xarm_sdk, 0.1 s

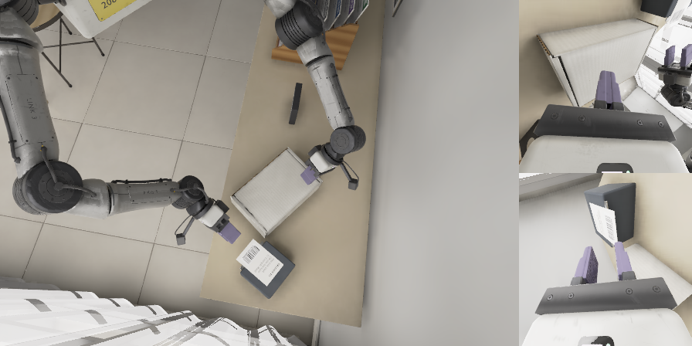R 601 -175 906, 87 12 -48, -47 -6 -88, 30. L 624 103 908, -9 -61 -79, -11 -78 62, 0. Camera 759 -246 1891, -23 24 -94, 67 74 3
right.set_servo_cartesian([600.8, -175.0, 906.4, -118.6, 0.2, -82.0])
right.set_gripper_position(271)
left.set_servo_cartesian([623.5, 102.9, 907.5, 141.9, 0.0, -8.2])
left.set_gripper_position(0)

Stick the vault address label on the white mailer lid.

right.set_servo_cartesian([615.0, -173.2, 882.4, -113.0, 0.3, -82.0])
left.set_servo_cartesian([623.1, 103.2, 907.3, 142.0, 0.0, -8.2])
left.set_gripper_position(2)
